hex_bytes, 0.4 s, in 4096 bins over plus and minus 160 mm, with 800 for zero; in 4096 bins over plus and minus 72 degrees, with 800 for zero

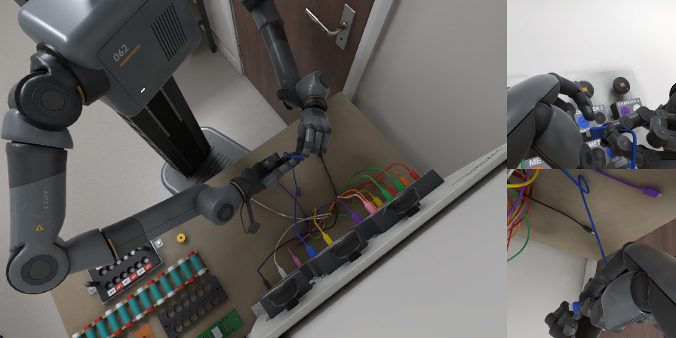R 44 714 266, 84 -30 44, 7 88 47, 0, tips 18 42 122, 24 53 126, 6 54 127, -14 43 56. L 70 708 269, -24 40 -88, -21 86 46, 22, tips 18 -16 108, 26 -67 109, 6 -44 75, -13 -40 66. Base. Camera 911, -7 94 33, 100 8 0

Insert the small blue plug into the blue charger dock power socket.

800800800800800800FFF7EA77A87E7FF84884080083983D8008008008087FD726800800800DB87F276C7F0800800800800800800800800800800800800
